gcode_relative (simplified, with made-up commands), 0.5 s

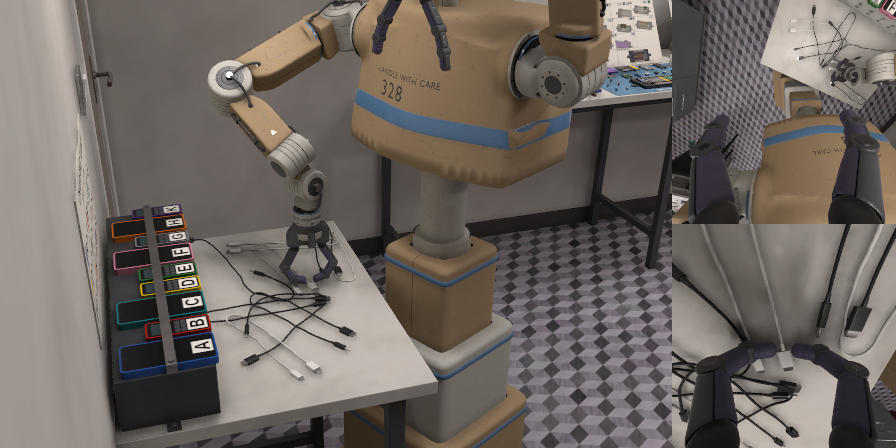R 246 -163 5, 2 3 -100, -89 45 0, 14, tips 0 -16 130, 0 15 131. L 255 125 559, 0 0 -100, 0 -100 0, 126, tips 0 75 146, 0 -74 147. Base. Camera 1178 978 870, -60 -67 -44, -74 67 -2

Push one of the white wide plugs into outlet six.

T1 G91 G1 X-0.3 Y0.1 Z-5.1 A0.1 B0.1 C-0.1 S8.6
T1 M100 (thumb) 0.0 5.0 -0.1
T1 M100 (index) 0.0 -5.2 -0.3
